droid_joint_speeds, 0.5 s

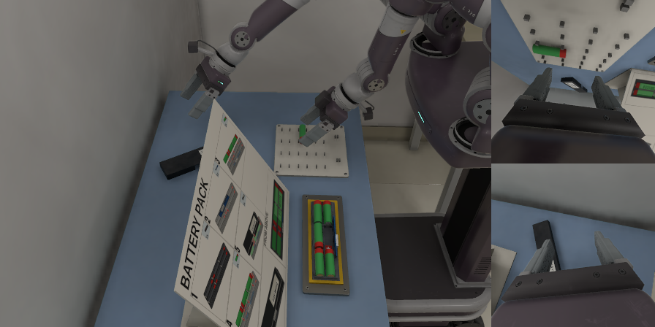R joints -12 61 -5 69 25 12 150, 725 -25 116, 65 23 -73, 34 -94 0, 78. L joints -31 5 47 114 36 -28 -14, 426 45 76, 63 -6 -77, 10 99 1, 77. Torso joints 651. Camera 543 1000 896, 3 -71 -70, -100 -1 -4

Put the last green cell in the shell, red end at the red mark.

[0.00, 0.00, 0.00, 0.00, 0.00, 0.00, 0.00, 0.17, -0.27, 0.30, -0.12, -0.20, 0.42, -0.09, -0.10, 0.18, 0.000]
